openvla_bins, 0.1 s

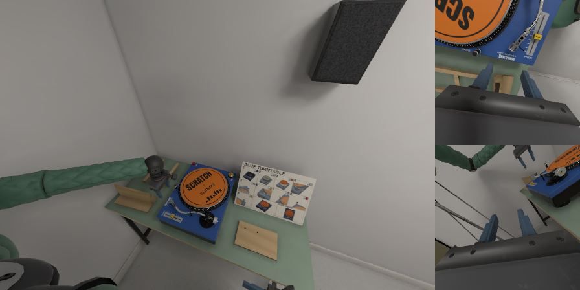R 96 519 508, -92 -25 31, 35 -18 92, 42. L -296 255 806, 0 78 63, -34 59 -73, 59. Base. Head 9 39. Camera 925, 0 -78 -63

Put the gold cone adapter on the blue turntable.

128 128 128 128 128 128 97 128 128 128 128 128 128 138 128 128 128 128 128
